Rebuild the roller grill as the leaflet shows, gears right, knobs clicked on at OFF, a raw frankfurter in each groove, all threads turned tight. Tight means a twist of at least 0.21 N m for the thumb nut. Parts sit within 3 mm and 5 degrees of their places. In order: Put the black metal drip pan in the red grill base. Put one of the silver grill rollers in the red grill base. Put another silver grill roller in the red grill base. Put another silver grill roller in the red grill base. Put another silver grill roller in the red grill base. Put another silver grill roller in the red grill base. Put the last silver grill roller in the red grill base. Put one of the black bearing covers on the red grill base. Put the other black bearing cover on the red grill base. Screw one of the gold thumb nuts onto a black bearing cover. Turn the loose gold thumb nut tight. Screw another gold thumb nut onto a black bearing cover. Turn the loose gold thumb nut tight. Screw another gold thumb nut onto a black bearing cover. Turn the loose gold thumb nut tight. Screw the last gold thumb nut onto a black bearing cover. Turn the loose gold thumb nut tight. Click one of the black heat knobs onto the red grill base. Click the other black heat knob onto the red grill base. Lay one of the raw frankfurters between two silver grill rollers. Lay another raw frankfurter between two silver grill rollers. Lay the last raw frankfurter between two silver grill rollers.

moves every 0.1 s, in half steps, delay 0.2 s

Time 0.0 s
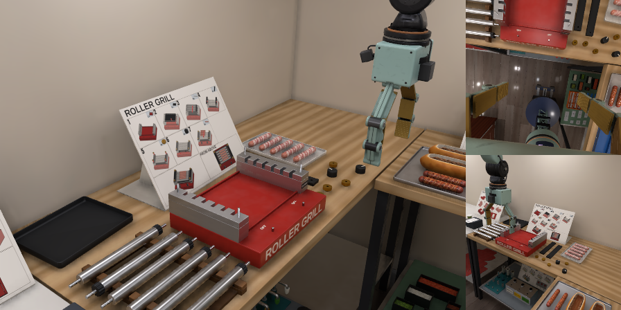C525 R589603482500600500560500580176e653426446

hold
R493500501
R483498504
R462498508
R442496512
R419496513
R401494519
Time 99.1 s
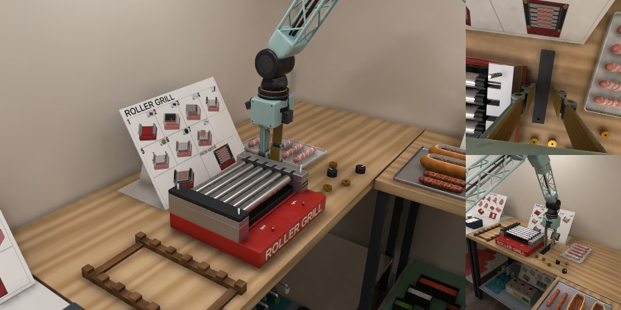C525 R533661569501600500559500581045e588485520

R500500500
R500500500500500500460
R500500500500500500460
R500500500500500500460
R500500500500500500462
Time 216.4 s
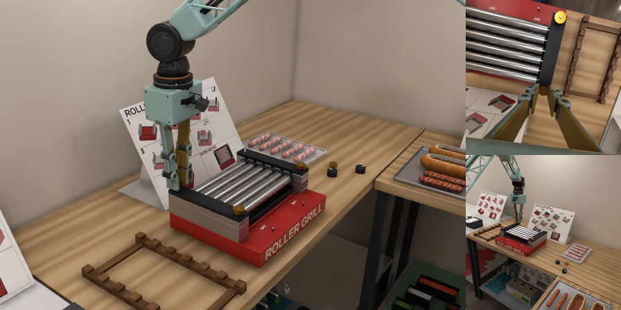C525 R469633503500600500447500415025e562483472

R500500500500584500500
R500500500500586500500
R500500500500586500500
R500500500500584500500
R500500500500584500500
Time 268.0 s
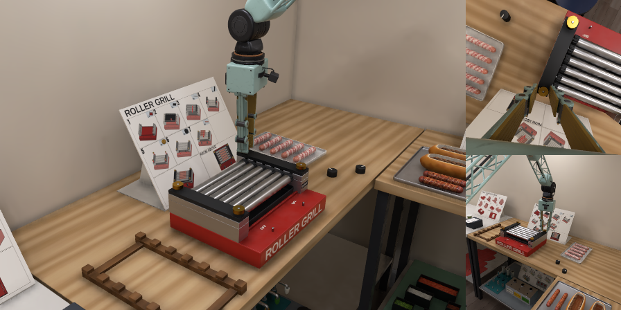C525 R513633561500600500462500408034e587474506

R500500500500430500500
R500500500500414500500
R500500500500414500500
R500500500500414500500
R498500501500414500500
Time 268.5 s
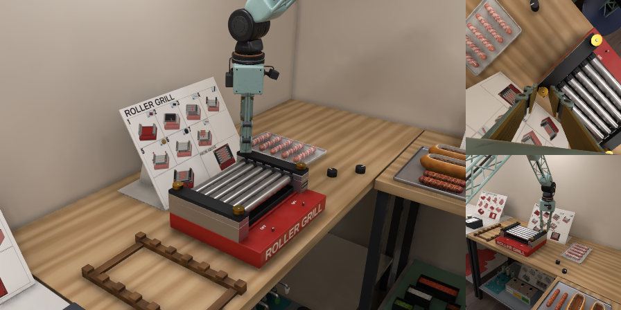C525 R513633561500600500509500400034e587474506

R498500501500414500500
R500500500500416500500
R500500500500416500500
R500500500500414500500
R500500500500414500500
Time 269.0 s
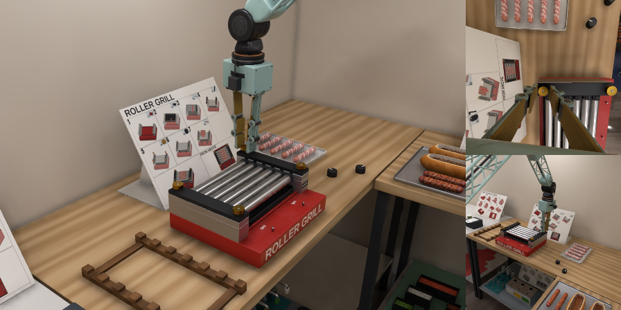C525 R513633561500600500576500435034e587474507

R500500500500414500500
R500500500500414500500
R498500501502416499500
R498500501502416499500
R499500498500414500500
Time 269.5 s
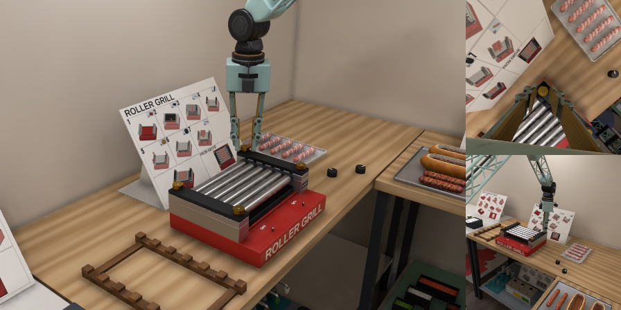C525 R513633561500600500600500500034e587474507

R500500500500414500500
R500500500500416500500
R500500500500414500500
R500500500500414500500
R500500500500414500500
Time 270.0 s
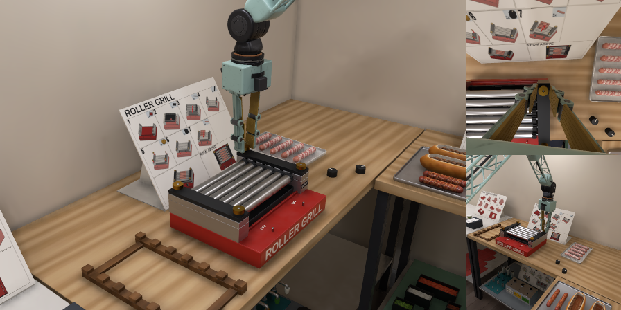C525 R513633561500600500566500575034e587474506

R500500500500416500500
R500500500500416500500
R500500500500414500500
R500500500500414500500
R500500500500414500500
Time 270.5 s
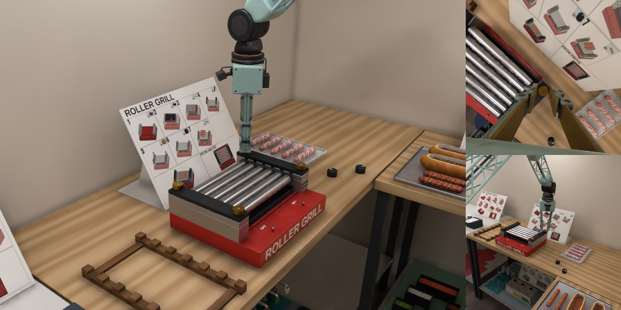C525 R513633561500600500494500600034e587474507

R500500500500414500500
R500500500500416500500
R500500500500416500500
R500500500500414500500
R500498500500414500500
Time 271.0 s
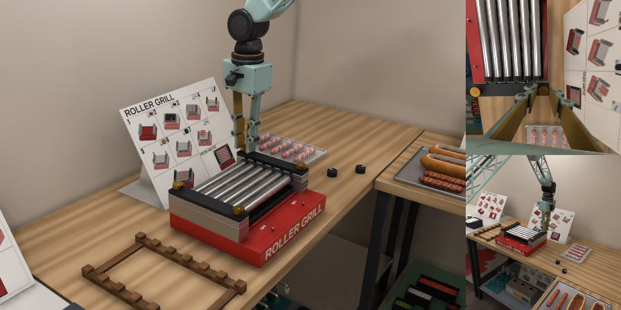C525 R513633561500600500425500566034e587474507

R498500501500416500500
R498500501500416500500
R500500500500414500500
R500500500500416500466
R500500500501442502500
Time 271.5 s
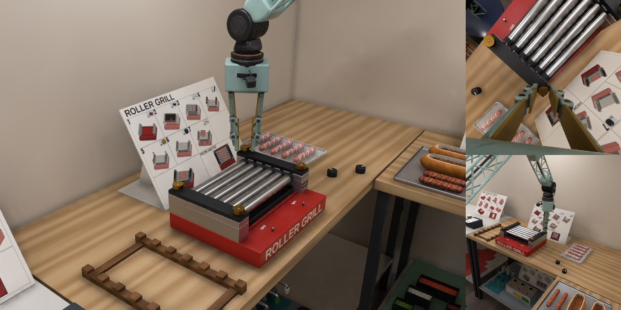C525 R513633561500600500400500494034e586474507

R500500500500476500500
R502500499500496500500
hold
hold
R500500500500504500500
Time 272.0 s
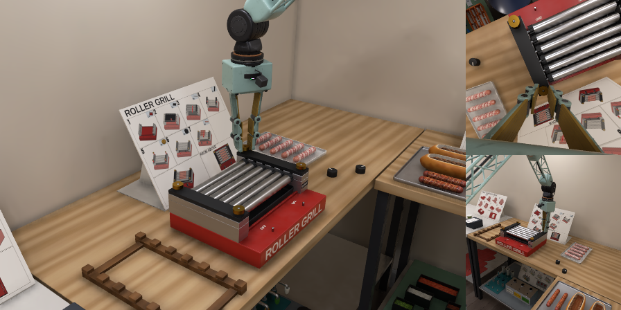C525 R513633561500600500408500461026e586474507

R500500500500528500500
R500500500500562500500
R500500500500582500500
R500500500500586500500
R500500500500584500500
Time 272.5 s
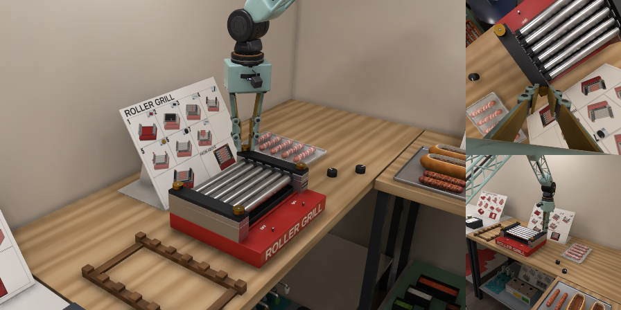C525 R513633561500600500401500490025e586474506

R500500500500586500500
R500500500500586500500
R500500500500586500500
R500500500500586500500
R500500500500584500500
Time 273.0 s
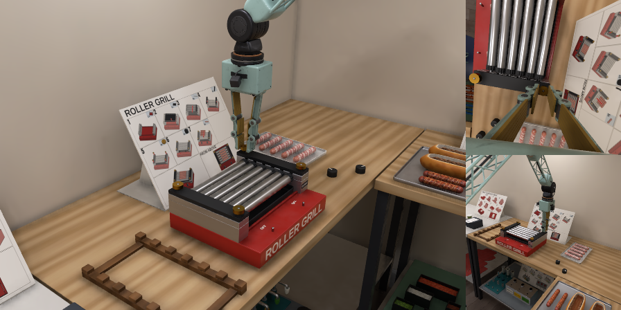C525 R513633561500600500422500563025e586474507

R500500500500584500500
R500500500500586500500
R500500500500586500500
R500500500500586500500
R500500500501586502500
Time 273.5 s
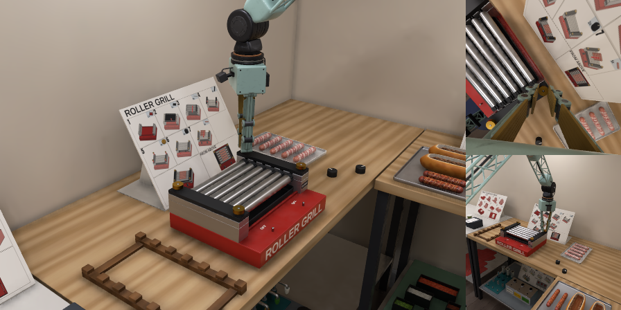C525 R513634561500600500489500599025e586474507

R498500501500584500500
R500500500500584500500
R500500500500586500500
R500500500501586502500
R500500500500586500500
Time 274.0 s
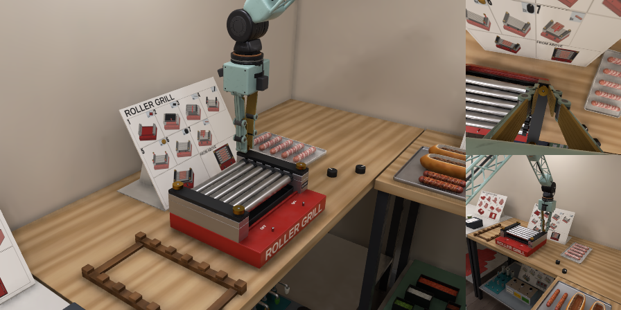C525 R513634561500600500561500579025e586474507

R500500500500586500500
R500500500500586500500
R500500500500586500500
R500500500500586500500
R500500500500586500500
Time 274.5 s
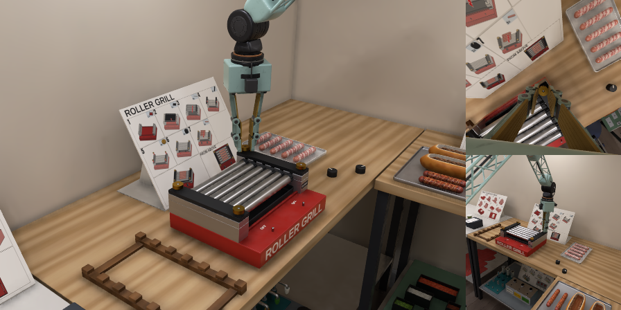C525 R513634561500600500599500512025e586474507

R500500500500586500500
R500500500500584500500
R500500500500584500500
R500500500500586500500
R500500500500586500500
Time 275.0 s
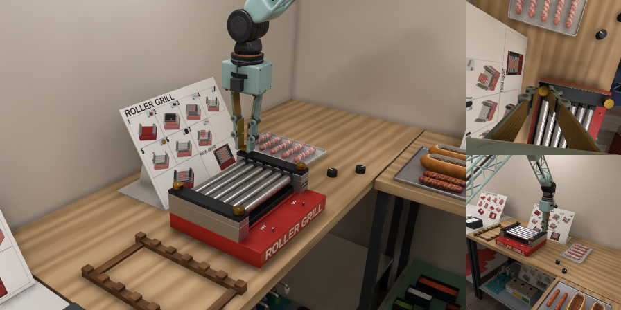C525 R513634561500600500579500439025e586474507

R500500500500586500500
R500500500500586500500
R500500500500586500500
R500498500500584500500
R500498500500584500510
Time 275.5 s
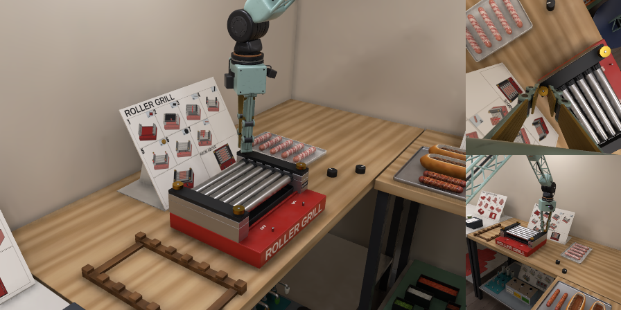C525 R513634561500600500513500401025e586474507

R500498500500564500509
R500498500500532500500
R500500500
hold
hold
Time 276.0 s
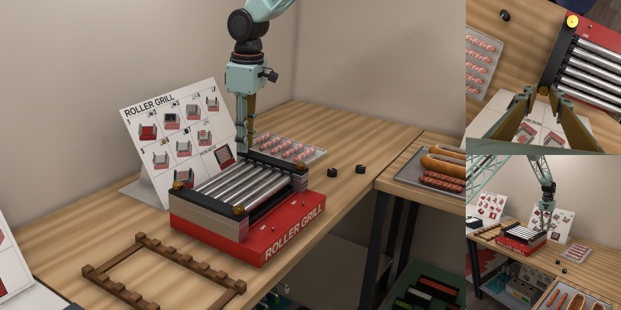C525 R513633561500600500461500408034e587474507

R500500500500492500500
R500500500500464500500
R500500500500434500500
R500500500500418500500
R500500500500414500500
R500500500500414500500
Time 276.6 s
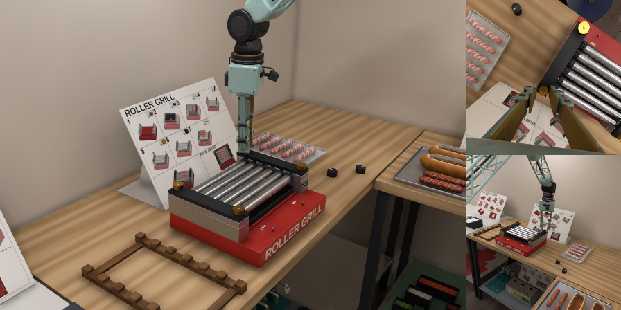C525 R513634561500600500477500403034e586474507

R500500500500414500500
R500500500500414500500
R500500500500414500500
R500500500500416500500
R500500500500416500500
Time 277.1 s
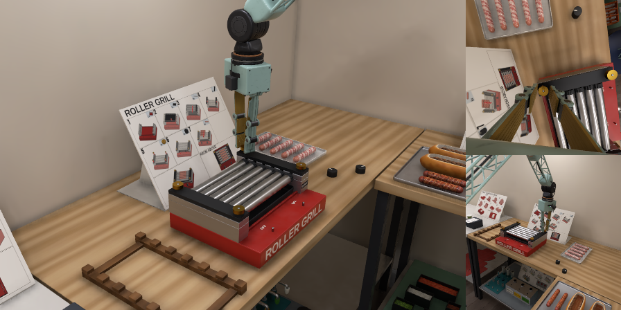C525 R513634561500600500559500419034e586474507

R500500500500414500500
R500500500500414500500
R500502500500414500500
R500502500500416500500
R500500500500416500500
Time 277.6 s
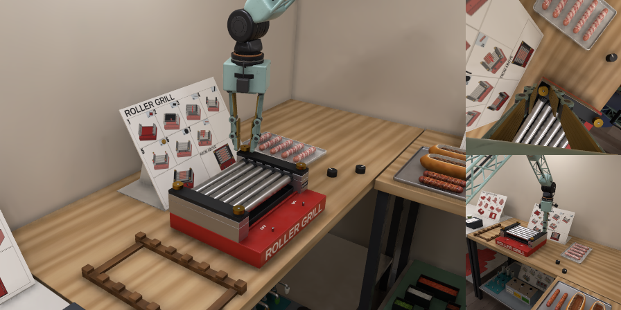C525 R513634561500600500599500484034e587474507

R500500500500414500500
R500500500500414500500
R500500500500414500500
R500500500500414500500
R500500500500414500500
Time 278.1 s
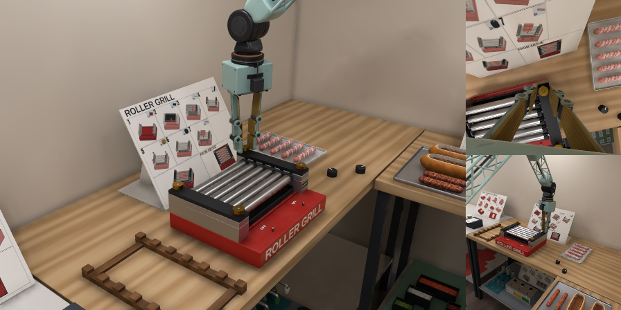C525 R513634561500600500585500552034e586474507

R500500500500416500500
R500500500500416500500
R500500500500416500500
R500500500500414500500
R500500500500414500500
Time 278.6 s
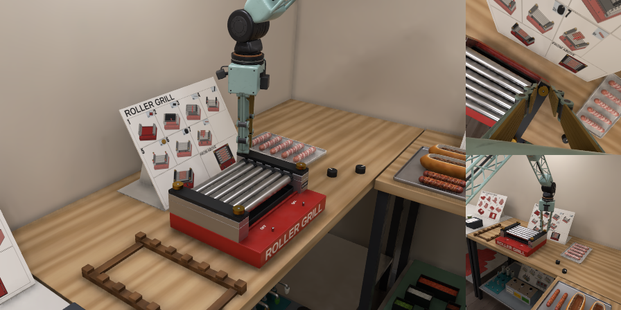C525 R513634561500600500517500599034e586474507

R500500500500414500500
R500500500500416500500
R500500500500414500500
R500500500501414502500
R500500500500414500500
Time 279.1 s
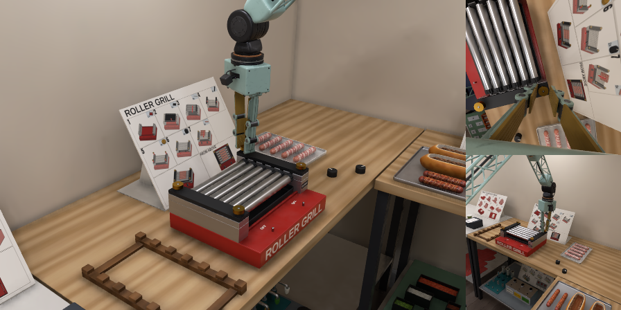C525 R513634561500600500442500582034e586475507

R500498500500416500500
R500500500500416500500
R500500500500416500500
R500500500500414500500
R500500500500416500466
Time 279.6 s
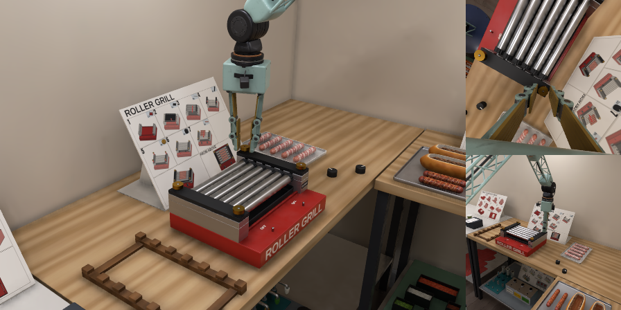C525 R513634561500600500402500518034e586474507

R500500500500442500500
hold
hold
hold
R500500500500528500500
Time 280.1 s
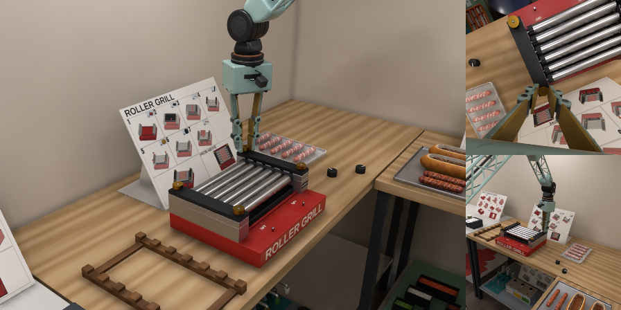C525 R513634561500600500408500461026e586474507

R500500500500562500500
R500500500500582500500
R500500500500586500500
R500500500500586500500
R500500500500586500500
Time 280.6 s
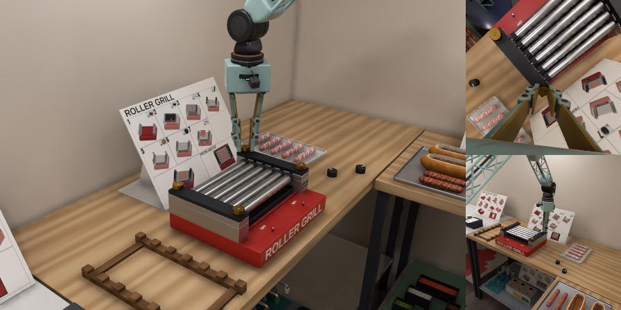C525 R513634561500600500400500497025e586474507

R500500500500584500500
R500500500500584500500
R500500500500586500500
R500500500500586500500
R500500500500586500500
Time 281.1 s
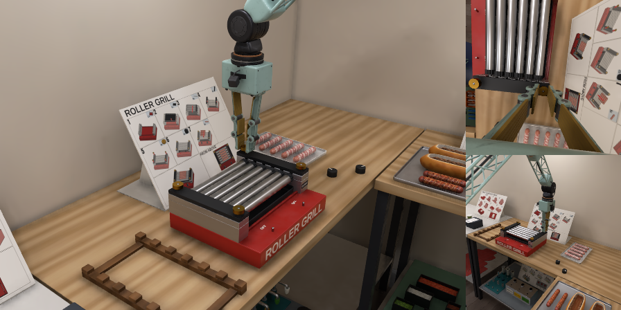C525 R513634561500600500427500568025e586474507

R500500500500586500500
R500500500500586500500
R500500500500586500500
R500500500500584500500
R500500500500584500500
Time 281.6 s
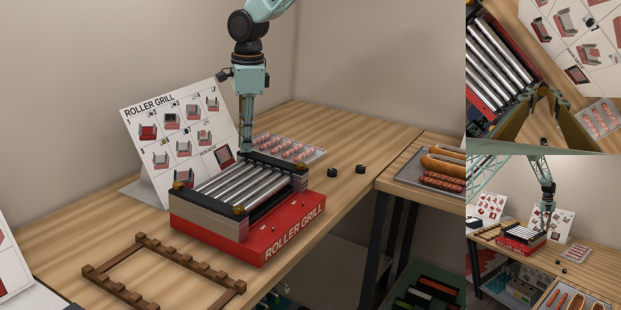C525 R513634561500600500497500600025e586474507

R500500500500586500500
R500502500500586500500
R500500500500586500500
R500500500500586500500
R500500500500586500500
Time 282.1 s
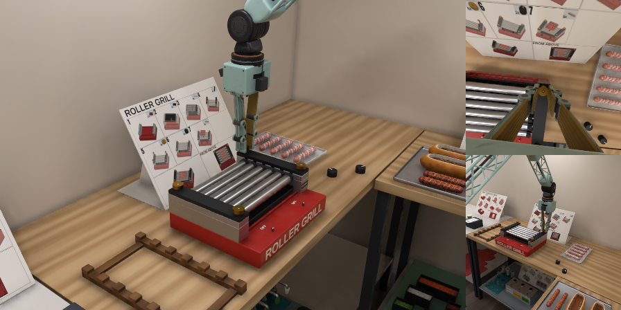C525 R513634561500600500568500573025e586474507

R500500500500584500500
R500500500500584500500
R500500500500586500500
R500500500500586500500
R500500500500586500500
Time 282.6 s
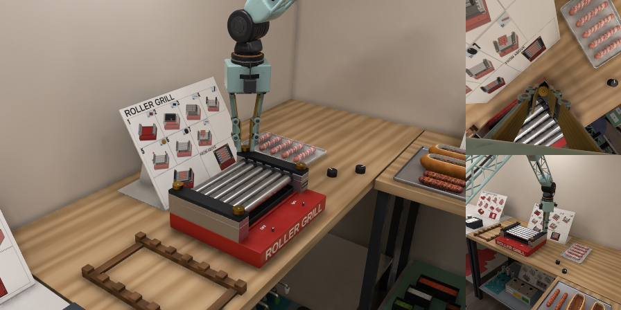C525 R513634561500600500599500513025e586474507

R500500500500586500500
R500500500500586500500
R500500500500586500500
R500500500500584500500
R500500500500584500500
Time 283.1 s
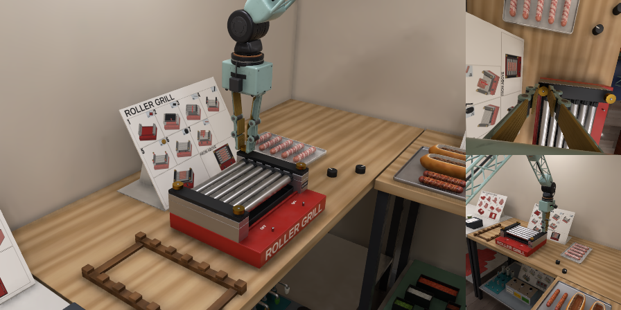C525 R513634561500600500574500433025e586474507

R500500500500586500500
R500500500500586500500
R500500500500586500500
R500500500500586500510
R500500500500564500509
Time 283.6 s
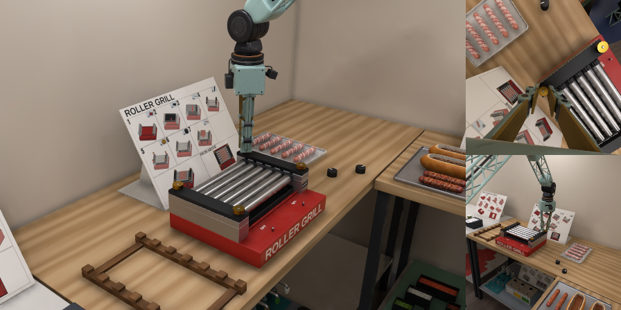C525 R513634561500600500506500400025e586475507

R498500501500530500500
hold
R500500500
hold
hold
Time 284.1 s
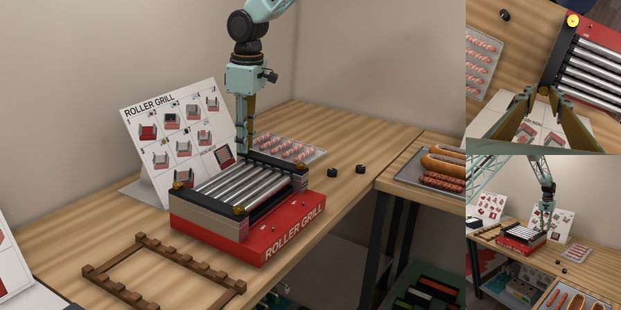C525 R513634561500600500461500408034e586475507

R500500500500494500500
R500500500500466500500
R500500500500434500500
R500500500500416500500
R500500500500414500500
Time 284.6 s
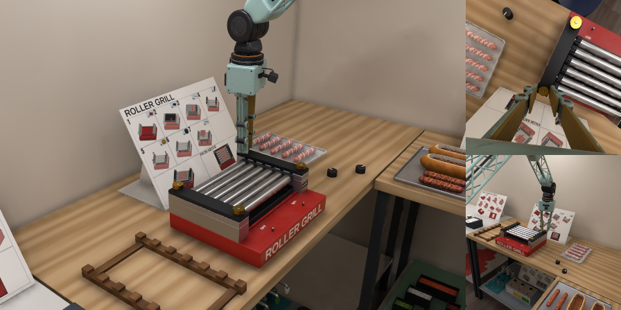C525 R513634561500600500471500404034e586475507

R500500500500414500500
R500500500500414500500
R500500500500414500500
R500500500500414500500
R500500500500416500500
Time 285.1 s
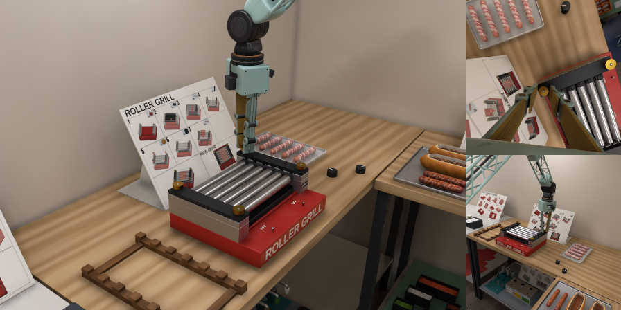C525 R513634561500600500546500411034e586475507

R500500500500416500500
R500500500500414500500
R500500500500414500500
R500500500500416500500
R500500500500416500500
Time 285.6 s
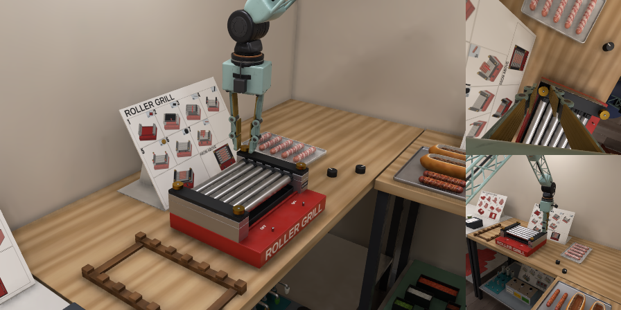C525 R513634561500600500595500469034e586474507

R500500500500414500500
R500500500500414500500
R500500500500414500500
R500500500500416500500
R500500500502416499500
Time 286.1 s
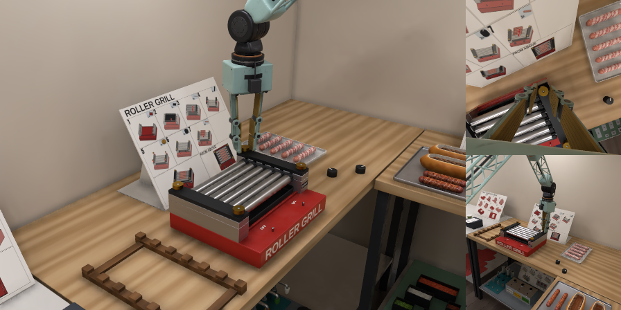C525 R513634561500600500592500538034e587474507

R500500500502414499500
R500500500500414500500
R500500500500414500500
R500500500500414500500
R500500500500416500500
